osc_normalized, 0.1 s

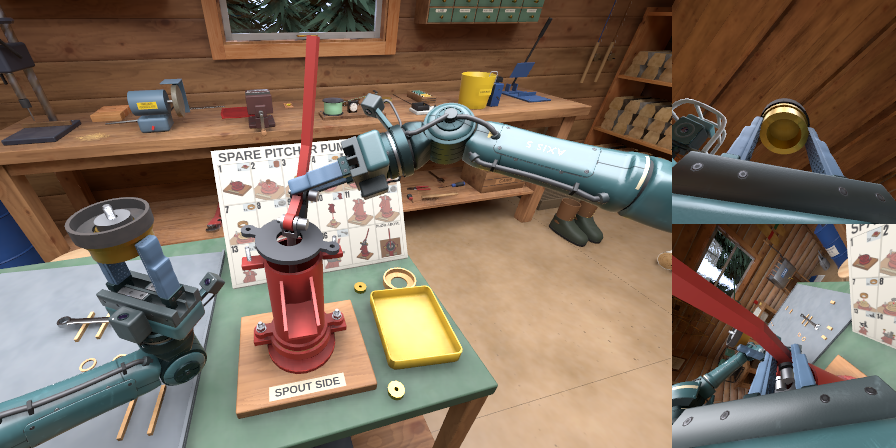R 503 -46 305, 11 94 -33, 75 -30 -60, 21. L 419 155 302, 0 0 100, 48 88 0, 58. Base. Head -11 34. Camera 117 -17 507, 81 -16 -57, -20 -98 0

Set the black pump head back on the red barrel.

[0.001, 0.002, -0.015, 0.000, 0.000, 0.000, 1.00, 0.000, 0.000, 0.000, 0.000, 0.000, 0.000, 0.13, 0.000, 0.000, 0.000, 0.000, 0.000]
